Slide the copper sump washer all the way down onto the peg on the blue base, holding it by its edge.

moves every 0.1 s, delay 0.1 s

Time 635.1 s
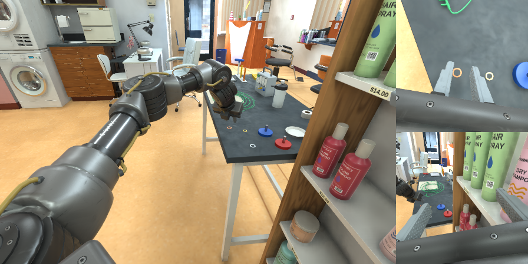C532 R581520309523507597594472480110e611487212 L536600437528579554589500454028e465546366

hold
hold
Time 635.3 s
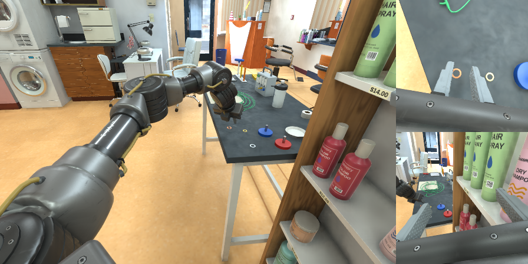C532 R581520309523507597594472480110e611487213 L536601437528579555589500454028e465547366

hold
L499508503
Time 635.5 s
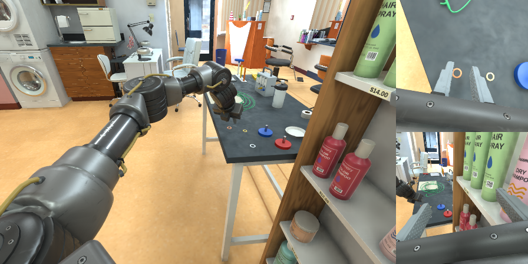C532 R581520309523507597594472480110e611487213 L536601437528579555589500454028e465547366

L498516504
L497518503
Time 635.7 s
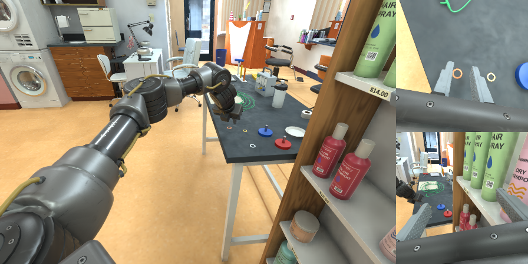C532 R581520309523507597594472480110e611487213 L536604438528579555589500454028e465549367

L498514501
L500508500
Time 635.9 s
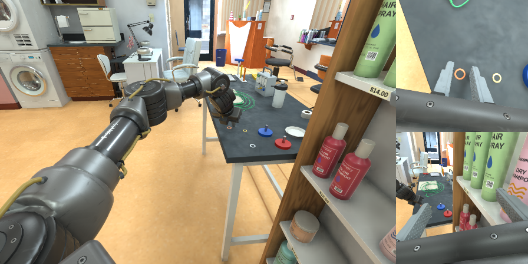C532 R581520309523507597594472480110e611487212 L535607438528579555589500454028e465550367

L501505500
L500503500
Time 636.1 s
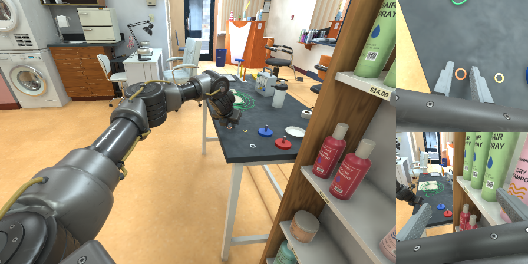C532 R581520309523507597594472480110e611487213 L535608438528579555589500454028e465551367

hold
hold
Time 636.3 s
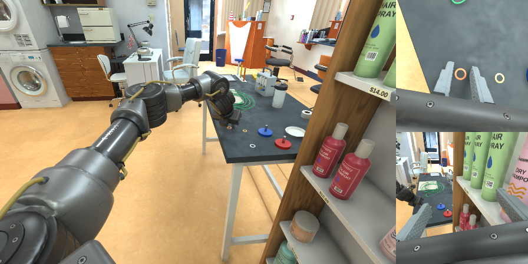C532 R581520309523507597594472480110e611487213 L535608438528579555589500454028e465551367

hold
L500501500500500500497
hold
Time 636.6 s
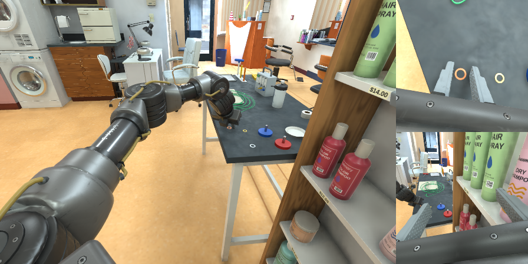C532 R581520309523507597594472480110e611487213 L535608438528579555589500454028e465551367

hold
L500501500500500500497
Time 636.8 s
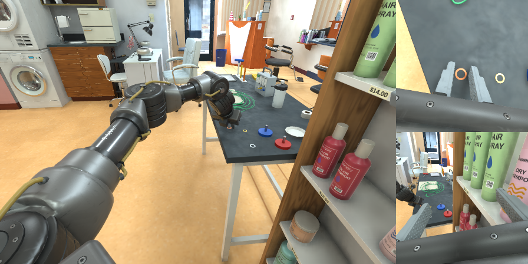C532 R581520309523507597594472480110e611487213 L535608438528579555589500454025e465551367

hold
L501501500500500500497
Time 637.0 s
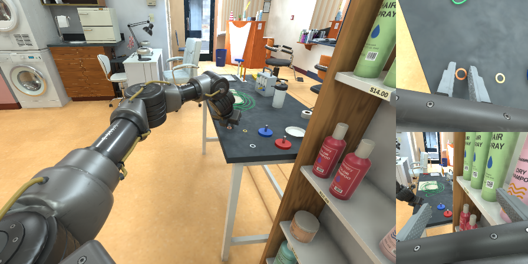C532 R581520309523507597594472480110e611487213 L535608438528579555589500454022e464551367

hold
L500501500499500500497
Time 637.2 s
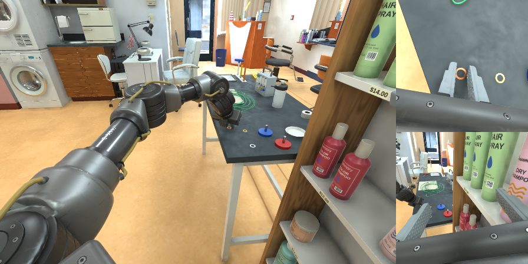C532 R581520309523507597594472480110e611487213 L535608438528578555589500454019e465551367

hold
hold
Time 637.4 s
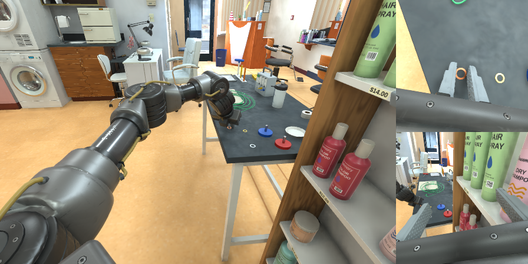C532 R581520309523507597594472480110e611487213 L535608438528579555589500454019e465551367

L500501500500500500496
L500501500500500500508
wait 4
L501495499500501500500
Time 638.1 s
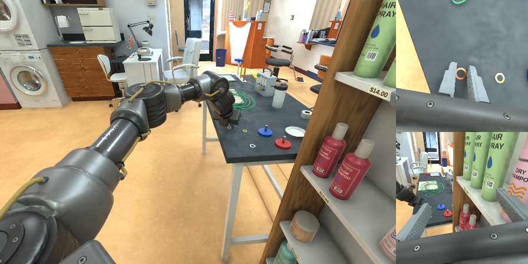C532 R581520309523507597594472480110e611487213 L535608438528579555589500454019e464551367

L503487499500502500500
L510478497500503500500
